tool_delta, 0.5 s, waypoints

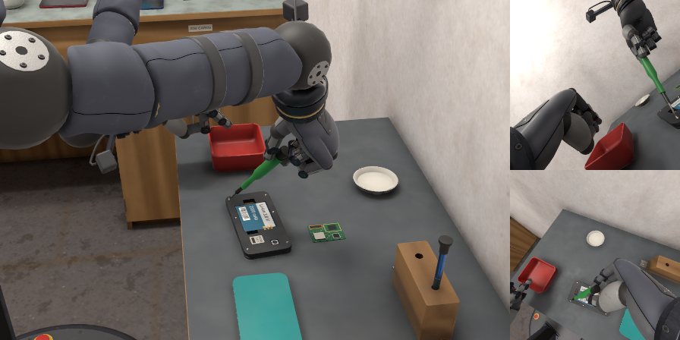R 30 490 768, -53 77 35, 85 48 21, 3, tips 16 35 125, 16 60 126, 7 45 62, -10 43 56, -22 42 51. L -52 526 925, 80 54 26, -55 83 -1, 0, tips 21 -44 80, 18 -46 124, 6 -43 74, -10 -40 66, -22 -39 59. Base. Camera 1489, 0 56 83, 100 1 0

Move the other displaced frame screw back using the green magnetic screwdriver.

R501498497500500500497t501510497i501488496m500500500r500499500l501500500 L500500500t500500500i500499501m500500500r500500500 B500500500
